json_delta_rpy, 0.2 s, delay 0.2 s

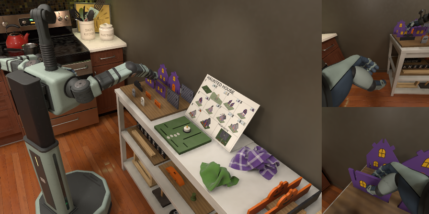R 757 -129 87, 28 65 -70, 92 -40 -1, 22, tips 12 22 104, 17 57 105, 3 57 105, -10 58 102. L 405 331 79, 0 -70 -72, -100 0 0, 33, tips 13 -16 104, 18 -62 105, 3 -63 105, -10 -63 102. Base. Camera -637 -1173 943, 70 47 -54, 57 -82 3

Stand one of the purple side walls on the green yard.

{"right": {"grip": 0.23, "thumb": {"thumb_x": 0.9, "thumb_y": 6.8, "thumb_z": -2.0}, "index": {"index_x": 0.5, "index_y": -2.4, "index_z": -0.9}, "middle": {"middle_x": 0.0, "middle_y": 1.7, "middle_z": -0.9}}}
